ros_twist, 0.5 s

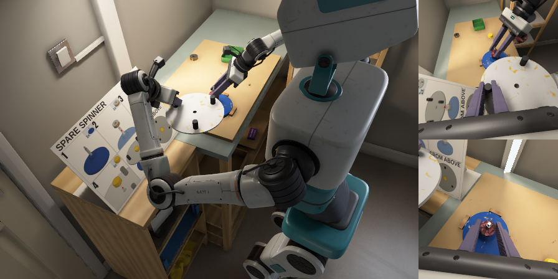R 508 -169 947, 56 27 -78, 44 -90 0, 38. L 526 37 1050, 8 -63 -77, -99 -13 0, 17. Base. Camera -69 655 1783, 40 -54 -74, -83 -55 -5

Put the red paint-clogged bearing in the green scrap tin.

right_twist: {linear: {x: 0.005, y: -0.017, z: 0.106}, angular: {x: 0.00, y: 0.00, z: -0.04}}
right_gripper: {position: 0.024}
left_twist: {linear: {x: 0.000, y: 0.000, z: 0.000}, angular: {x: 0.00, y: 0.00, z: 0.00}}
left_gripper: {position: 0.007}
cmd_vel: {linear: {x: 0.000, y: 0.000}, angular: {z: 0.000}}
